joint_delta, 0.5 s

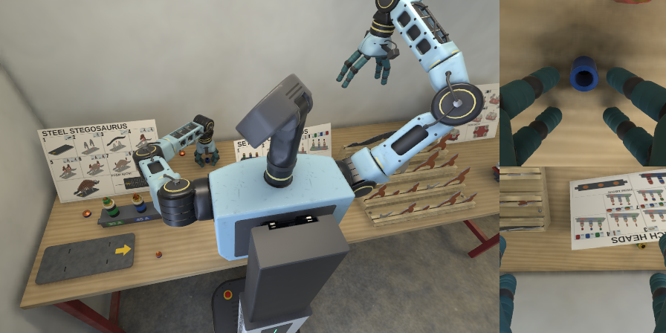R joints 7 139 25 87 143 -116 -72, 328 -343 532, 0 0 -100, 0 100 0, 112, tips 19 -66 131, 19 66 131, -19 66 131, -19 -66 131. L joints 69 27 -82 70 -107 82 -46, 548 144 23, 0 0 -100, 0 -100 0, 34, tips 19 25 131, 19 -25 131, -19 -25 131, -19 25 131. Torso joints 777. Base. Camera -317 171 922, 65 -18 -74, -21 -98 5

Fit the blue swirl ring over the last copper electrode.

L500500500500500500500472t500486498i500518496m500516497r500482496 B500500500
